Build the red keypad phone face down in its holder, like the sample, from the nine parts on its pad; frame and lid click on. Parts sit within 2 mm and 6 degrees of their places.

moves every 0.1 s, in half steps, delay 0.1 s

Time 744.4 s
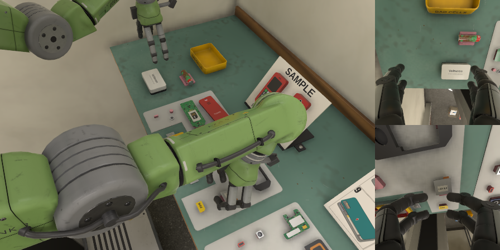C553 R514644313466593487533499406032t518476631i518524631m482524631r482476631e471566284 L465625433500600500541500409126t518574647i518426647m482426647r482574647e417576374

R508498488502488504500
R503498494500494503500
R500500497500498500500
R499500499
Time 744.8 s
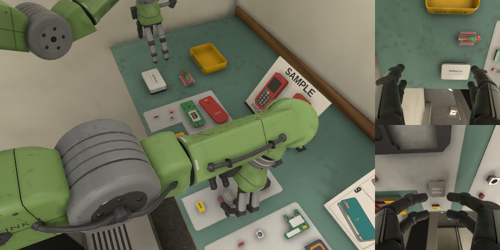C553 R515644311464592485540501408032t518476631i518524631m482524631r482476631e473565285 L465625433500600500541500409126t518574647i518426647m482426647r482574647e417576374

hold
hold
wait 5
R500504500
R500510500500500497500
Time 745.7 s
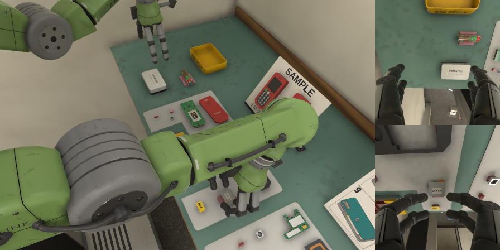C553 R515644311464592485540501408032t518476631i518524631m482524631r482476631e473565285 L465625433500600500541500409126t518574647i518426647m482426647r482574647e417576374

R499516499501500496500
R497518500
R499514499
R499508499501500499500
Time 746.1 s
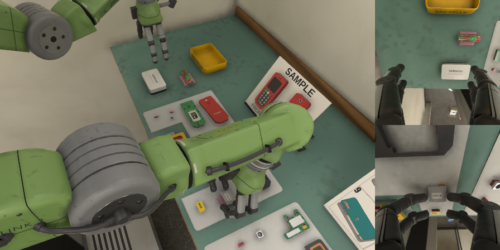C553 R515648312465593485540501408032t518476631i518524631m482524631r482476631e472567285 L465625433500600500541500409126t518574647i518426647m482426647r482574647e417576374

hold
hold
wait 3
R499498499
R499496499
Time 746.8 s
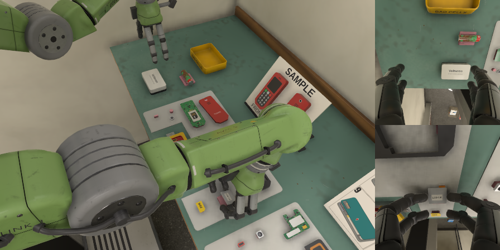C553 R515648312466593486540501408032t518476631i518524631m482524631r482476631e472567284 L465625433500600500541500409126t518574647i518426647m482426647r482574647e417576374

R499498499500498500500
R499500499499498499500
hold
hold
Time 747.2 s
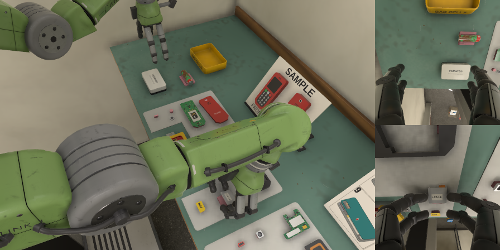C553 R515648312467593485541500409032t518476631i518524631m482524631r482476631e472567285 L465625433500600500541500409126t518574647i518426647m482426647r482574647e417576374

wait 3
Rt500506500i500495500m500495500r500505500
hold
Ri500495500m500495500r500505500
Rt500499499i500499499m500495500r500505500
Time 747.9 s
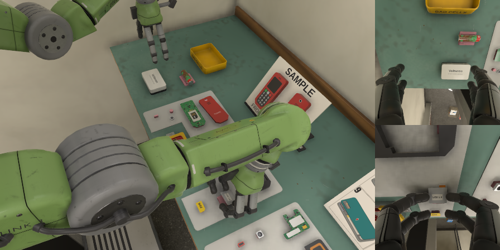C553 R515648312467593485541500409028t518479632i518523632m482519631r482481631e472567285 L465625433500600500541500409126t518574647i518426647m482426647r482574647e417576374

Rm500495500r500505500
Rm500495500r500505500
Rm500495500r500505500
Rm500495500r500505500
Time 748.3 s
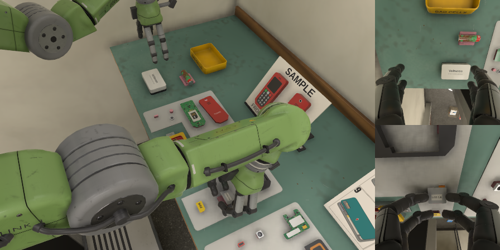C553 R515648311466593485541500409028t518478630i518522630m482514631r482486631e472567285 L465625433500600500541500409126t518574647i518426647m482426647r482574647e417576374

Rm500495500r500505500
Rm500495500r500505500
Rm500495500r500505500
Rm500495500r500505500
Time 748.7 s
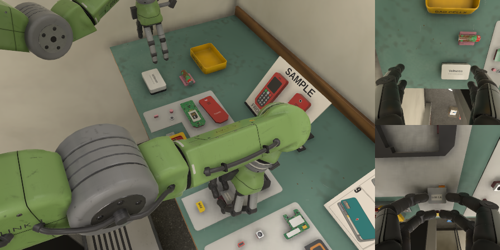C553 R515648312467593485541500409028t518478630i518522630m482509631r482491631e472567285 L465625433500600500541500409126t518574647i518426647m482426647r482574647e417576374

Rt500503500i500499500m500499499r500501499
Rt500506499i500495498m500496497r500504497
Rt500503500i500499500m500499499r500501499
Rt500505498i500495498m500496498r500504498
Rt500506497i500492496m500493497r500507497
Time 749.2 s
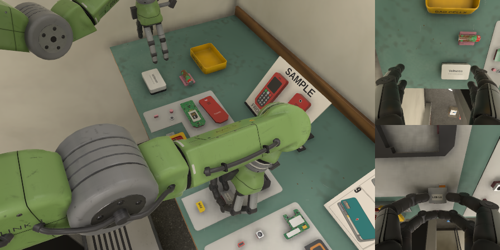C553 R515648312467593485541500409027t518479631i518523631m482507630r482493630e472567285 L465625433500600500541500409126t518574647i518426647m482426647r482574647e417576374

Rt500508497i500490496m500491496r500509496
R500496497r500508496
R500492497
R494488503
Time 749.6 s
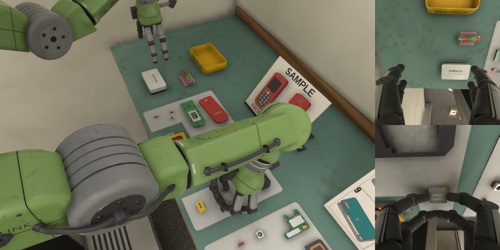C553 R515647311467593485541500409027t518480632i518523631m482506630r482494630e472567284 L465625433500600500541500409126t518574647i518426647m482426647r482574647e417576374

R488482511501500499500t500507496
R474480525504500493500
R455486543506500487500
R442492558508500483500
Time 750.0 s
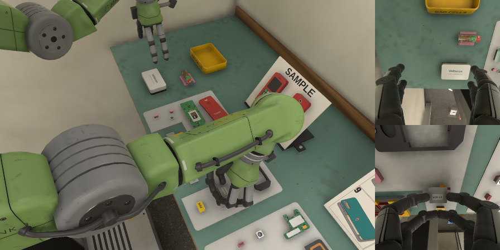C553 R511644317471595487541500409027t518480632i518523631m482506630r482494630e466567283 L466625433500600500541500409126t518574647i518426647m482426647r482574647e417576374

R435496566509500481500
R431498570509500481500
R430500572509500481500
R434502570512500481500
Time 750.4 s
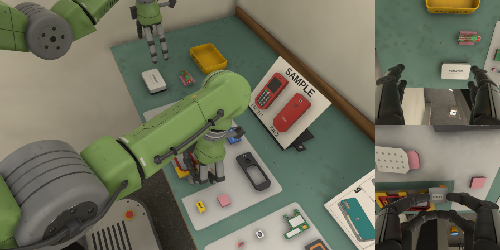C553 R497644332486599492541499409027t518480632i518523631m482506630r482494630e455570280 L465625433500600500541500409126t518574647i518426647m482426647r482574647e417576374

R437504567512500481500
R442506558509500484500
R453510546508500488500
R469510531507500493500
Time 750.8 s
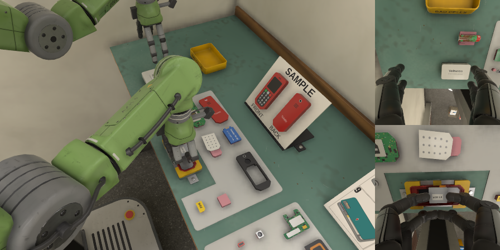C553 R485645344498600498542499409027t518480632i518523631m482506630r482494630e451573278 L465625433500600500541500409126t518574647i518426647m482426647r482574647e417576374

R484510518504502496500
R495508506
R497504500
hold
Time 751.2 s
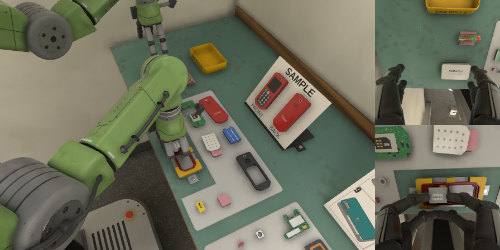C553 R483647347500600500541500409027t518480632i518523631m482506630r482494630e450574278 L465625433500600500541500409126t518574647i518426647m482426647r482574647e417576374

hold
R500500497
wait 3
R499500499
R497502500500498500500
hold
R499502499
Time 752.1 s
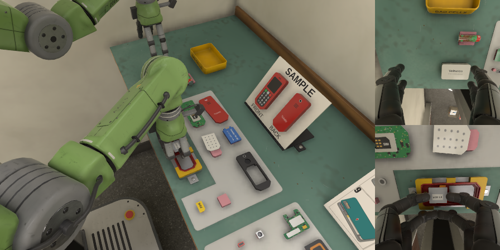C553 R483648347500600500542500409027t518480632i518523631m482506630r482494630e450574279 L465625433500600500541500409126t518574647i518426647m482426647r482574647e417576374

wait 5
Rt500504498i500495498m500496498r500504498
Rt500499500i500499500m500499500r500501500
Ri500501500m500501500r500499500
Rt500498500i500502500m500502500r500498500
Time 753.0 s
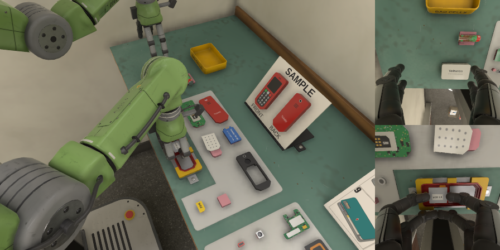C553 R483648347500600500542500409028t518479631i518523631m482507631r482493631e450574279 L465625433500600500541500409126t518574647i518426647m482426647r482574647e417576374

Rt500497500i500504500m500504500r500496500
Rt500494500i500508500m500515500r500485500
Rm500516500r500484500
Ri500504500m500513500
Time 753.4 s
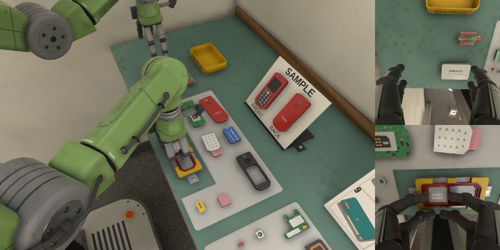C553 R483648347500600500542500409040t518475631i518530631m482520631r482480631e450574279 L465625433500600500541500409126t518574647i518426647m482426647r482574647e417576374

Ri500500499
Rt500499500i500497499
Ri500496500
Rt500500499i500495500
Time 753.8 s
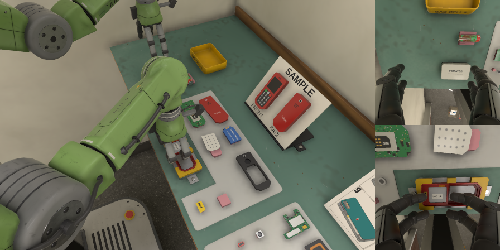C553 R483648347500600500541500409038t518474631i518528631m482524631r482476631e450574279 L465625433500600500541500409126t518574647i518426647m482426647r482574647e417576374

hold
Rt500501500
hold
Rt500502501
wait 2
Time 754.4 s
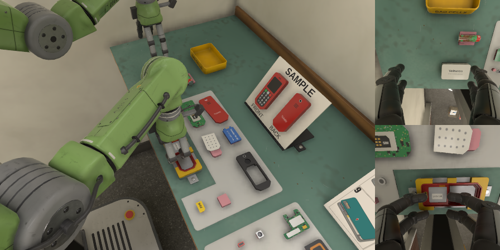C553 R483648347500600500542500409033t518476631i518525631m482524631r482476631e450574279 L465625433500600500541500409126t518574647i518426647m482426647r482574647e417576374

R501496499501504499500t500498500i500501500m500502500r500498500
R506492500501510499500
R510488501500520500500
R514486502500528500500i500501500
R519488503500536500500
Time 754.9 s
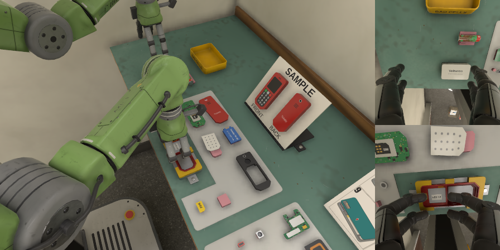C553 R485646348500600500529500404036t518474631i518526631m482526631r482474631e451574279 L465625433500600500541500409126t518574647i518426647m482426647r482574647e417576374

R521492503500538500500
R521496503500540500500
R520496505500540500500
R520498502500538500500
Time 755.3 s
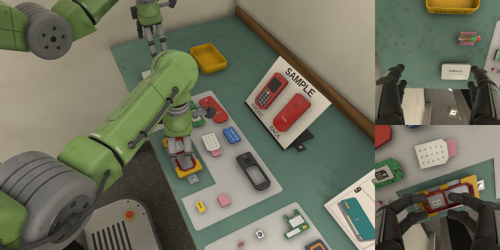C553 R490645349500600500504500400037t518474631i518526631m482526631r482474631e453575282 L465625433500600500541500409126t518574647i518426647m482426647r482574647e417576374

R521500503500538500500e511496512 Le500502500
R521500503500540500500
R520498505500540500500
R521498503500538500500
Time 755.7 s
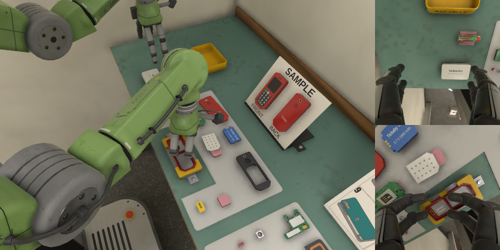C553 R494645350499600500476500403037t518474631i518526631m482526631r482474631e455575284 L465625433500600500541500409126t518574647i518426647m482426647r482574647e417576374

R521498503501538499500
R521498503501540499500
R520500502500540500500
R521498503500538500500
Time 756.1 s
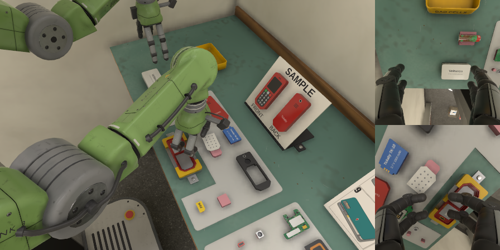C553 R499645351499600500449500414037t518474631i518526631m482526631r482474631e457575287 L465625433500600500541500409126t518574647i518426647m482426647r482574647e417576374

R521498503499538499500
R521498503499540499500
R521500503500540500500
R521500503501538499500
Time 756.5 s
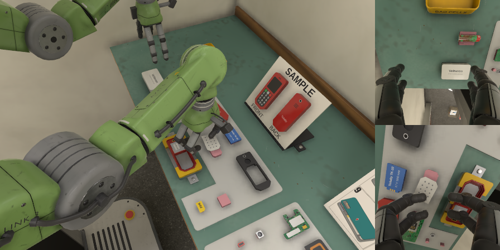C553 R504645352499600500424499435037t518474631i518526631m482526631r482474631e460576289 L465625433500600500541500409126t518574647i518426647m482426647r482574647e417576374

R521500503501538499500
R520500502500538500500
R519500503500536500500
R514500502500528500500
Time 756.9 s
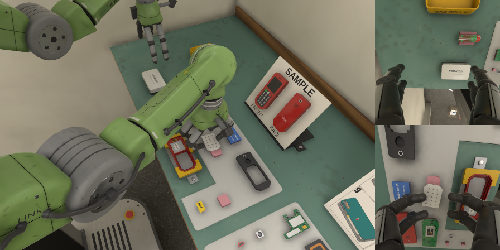C553 R509645353500600500409500458037t518474631i518526631m482526631r482474631e462576292 L465625433500600500541500409126t518574647i518426647m482426647r482574647e417576374

R510502501500522500500
R506500500501514499500
R503500500
hold
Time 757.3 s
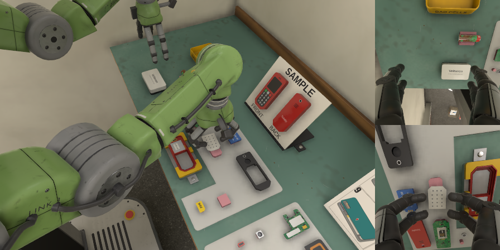C553 R510645354500600500405500468037t518474631i518526631m482526631r482474631e463576292 L465625433500600500541500409126t518574647i518426647m482426647r482574647e417576374

R500498497500500500500
hold
hold
R499500499
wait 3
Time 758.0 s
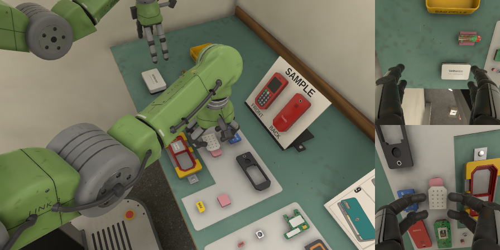C553 R510646354500600500405500468037t518474631i518526631m482526631r482474631e463576293 L465625433500600500541500409126t518574647i518426647m482426647r482574647e417576374

R499504499
R499510499499502499500
R499514499
R499516499
R497512497
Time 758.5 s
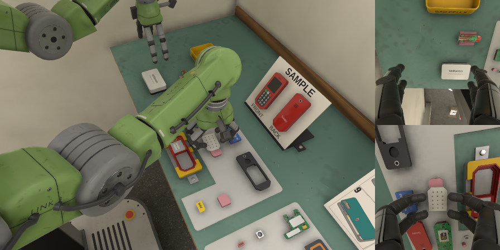C553 R510648354500600499405500469037t518474631i518526631m482526631r482474631e464577293 L465625433500600500541500409126t518574647i518426647m482426647r482574647e417576374

R498508496
hold
hold
hold
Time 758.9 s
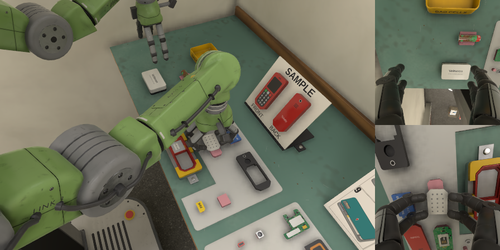C553 R510650354500600499405500469037t518474631i518526631m482526631r482474631e464577293 L465625433500600500541500409126t518574647i518426647m482426647r482574647e417576374

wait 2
Rt500506500i500495500m500495500r500505500
hold
Ri500495500m500495500r500505500
Rt500500499i500498499m500498499r500502499
Rt500502497i500494497m500494497r500505497
